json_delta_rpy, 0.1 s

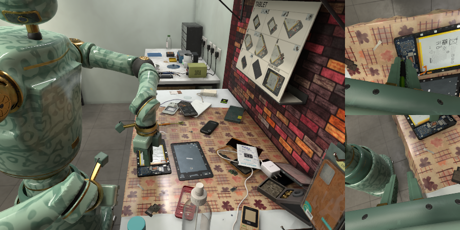R 358 -242 62, -1 68 -73, 100 1 -1, 20. L 459 -97 61, 1 1 -100, 23 97 1, 10. Base. Camera 561 -659 553, -3 87 -48, 100 5 1

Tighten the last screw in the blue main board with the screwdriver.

{"left": {"position": {"x": -2.1, "y": -0.7, "z": 0.2}, "rotation": {"roll": -0.2, "pitch": -0.2, "yaw": 12.0}, "grip": 0.00}}
